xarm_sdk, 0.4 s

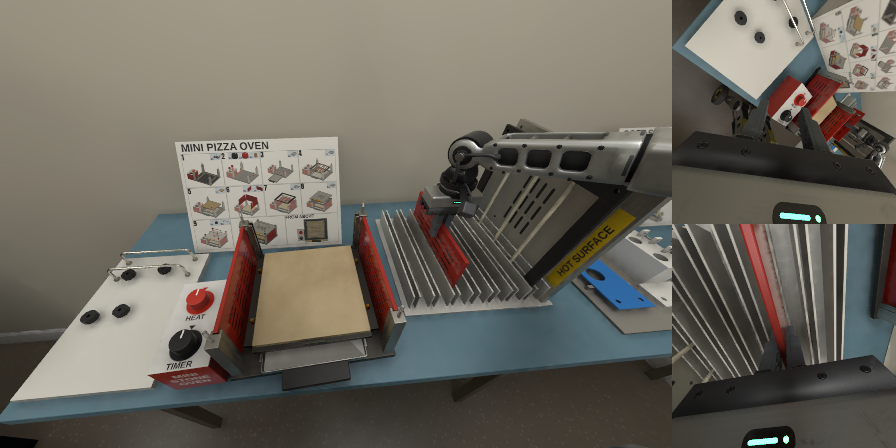R 486 -317 957, 0 0 -100, 6 100 0, 8. L 323 415 1135, 31 -40 -86, 48 -72 50, 43. Base. Head -8 42. Camera 123 -12 1344, 74 -10 -67, -14 -99 0
right.set_servo_cartesian([486.5, -317.2, 956.7, 180.0, -0.3, 176.4])
right.set_gripper_position(60)
left.set_servo_cartesian([323.4, 414.6, 1134.7, 149.7, -1.7, 34.5])
left.set_gripper_position(329)
base.move(0.0, 0.0, 0.0)
head.move(-8.0, 42.0)

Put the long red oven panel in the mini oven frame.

right.set_servo_cartesian([488.3, -309.1, 1021.1, 179.9, -0.3, 173.9])
right.set_gripper_position(0)
left.set_servo_cartesian([323.1, 414.8, 1134.8, 149.7, -1.7, 34.6])
base.move(-0.1, 0.0, 0.0)
head.move(-7.9, 41.8)
